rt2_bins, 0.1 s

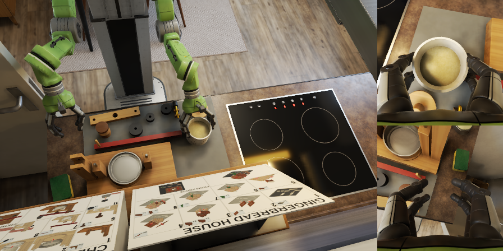R 517 -224 177, 50 0 -87, 30 -94 17, 45, tips 18 -31 147, 18 30 147, -18 30 147, -18 -31 147. L 556 253 71, 63 12 -77, 18 -98 0, 90, tips 19 54 147, 18 -52 147, -18 -52 147, -18 53 147. Base. Camera 934 41 1057, -37 16 -91, 21 97 9

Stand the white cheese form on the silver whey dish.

0 128 128 128 128 128 128 163 128 128 128 128 128 128 128 128 128 128 128 128 129 128 129 128 128 128 104 128 131 129 128 125 129 128 125 129 128 131 129 128 128 128
